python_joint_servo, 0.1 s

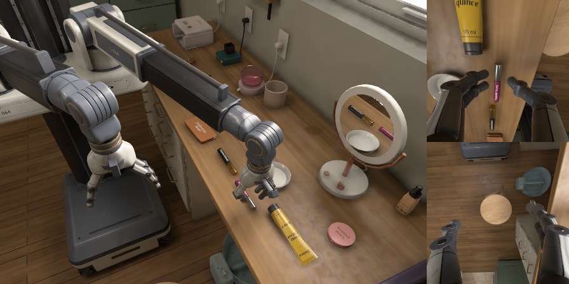R joints -26 97 213 0 -97 -64, 616 106 958, 0 0 -100, 0 100 0, 126, tips 0 -75 146, 12 74 147, -12 74 147. L joints 22 84 269 -3 -90 69, 663 429 813, -11 2 -99, 0 -100 -2, 31, tips 0 25 145, 12 -23 147, -12 -23 147. Torso joints 614. Camera 1086 130 1510, -66 29 -69, 41 91 -2
right.servo_j([-0.454, 1.697, 0.213, 0.000, -1.698, -1.116])
right.gripper.move(0.126)
right.move_thumb(0.000, -0.075, 0.146)
right.move_index(0.012, 0.074, 0.147)
right.move_middle(-0.012, 0.074, 0.147)
left.servo_j([0.378, 1.474, 0.269, -0.060, -1.562, 1.198])
left.gripper.move(0.031)
left.move_thumb(0.000, 0.025, 0.145)
left.move_index(0.012, -0.023, 0.147)
left.move_middle(-0.012, -0.023, 0.147)
torso.move(0.614)

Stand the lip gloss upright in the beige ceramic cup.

left.servo_j([0.376, 1.444, 0.273, -0.060, -1.533, 1.201])
left.move_thumb(0.000, 0.025, 0.146)
left.move_index(0.012, -0.024, 0.147)
left.move_middle(-0.012, -0.024, 0.147)
